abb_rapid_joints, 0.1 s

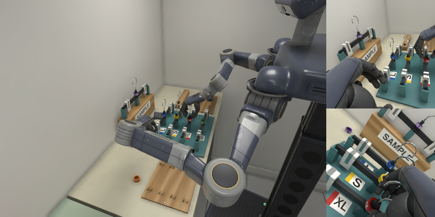R joints 21 82 -102 115 36 -76 86, 426 13 113, 7 3 -100, 95 29 7, 28, tips 15 25 124, 21 69 125, 4 68 125, -13 69 122, -27 71 109. L joints 79 75 -82 78 130 -77 -41, 452 308 192, -18 -52 -83, -74 63 -23, 38, tips 15 -20 124, 24 -73 125, 6 -73 126, -10 -40 66, -22 -39 59. Torso joints 584. Base. Camera 66 819 698, 47 -71 -52, -84 -53 -3
T_ROB_R: MoveAbsJ [21.4,82.1,-102.1,114.5,36.1,-75.7,86.2], vmax, fine, tool0;
T_ROB_R: g_MoveTo 28.1;
T_ROB_R: Set_thumb [15.1,25.5,124.3];
T_ROB_R: Set_index [21.4,68.7,125.1];
T_ROB_R: Set_middle [3.7,68.4,125.2];
T_ROB_R: Set_ring [-12.6,68.7,121.7];
T_ROB_R: Set_little [-27.4,71.0,109.2];
T_ROB_L: MoveAbsJ [79.4,75.0,-82.0,78.1,129.7,-77.5,-40.7], vmax, fine, tool0;
T_ROB_L: g_MoveTo 37.9;
T_ROB_L: Set_thumb [15.2,-20.4,124.1];
T_ROB_L: Set_index [23.8,-73.4,125.4];
T_ROB_L: Set_middle [6.2,-73.2,125.6];
T_ROB_L: Set_ring [-10.1,-40.2,66.2];
T_ROB_L: Set_little [-21.6,-39.4,59.5];
Set_torso [584.0];
Set_base [0.0,0.0,0.0];

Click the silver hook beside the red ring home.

T_ROB_R: MoveAbsJ [20.1,80.6,-104.2,116.8,28.1,-80.1,92.2], vmax, fine, tool0;
T_ROB_R: g_MoveTo 28.4;
T_ROB_R: Set_thumb [15.0,25.7,124.3];
T_ROB_R: Set_index [21.3,69.4,125.1];
T_ROB_R: Set_middle [3.7,68.8,125.1];
T_ROB_R: Set_ring [-12.8,68.6,121.9];
T_ROB_R: Set_little [-27.2,71.3,109.1];
T_ROB_L: g_MoveTo 38.1;
T_ROB_L: Set_thumb [14.5,-20.5,124.1];
T_ROB_L: Set_index [23.8,-74.0,125.2];
T_ROB_L: Set_ring [-10.1,-40.2,66.1];
T_ROB_L: Set_little [-21.0,-39.5,59.0];
